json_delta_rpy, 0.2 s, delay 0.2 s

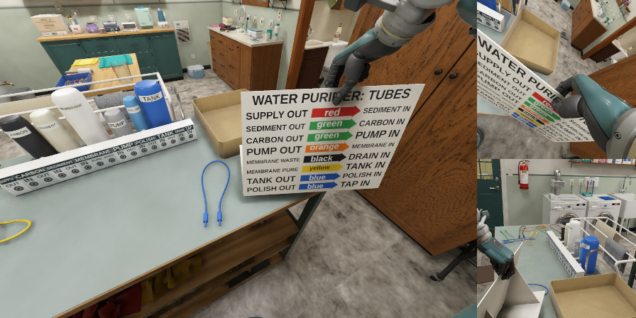R 490 -274 1165, -13 0 -99, 99 5 -13, 0, tips 16 49 121, 23 61 124, 7 60 123, -10 43 55, -22 42 51. Base. Head -6 44. Camera 134 -13 1350, 71 -7 -70, -10 -100 0

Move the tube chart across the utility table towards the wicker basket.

{"arm": {"position": {"x": 15.4, "y": 0.6, "z": -11.7}, "rotation": {"roll": -0.1, "pitch": 3.5, "yaw": 0.0}}}
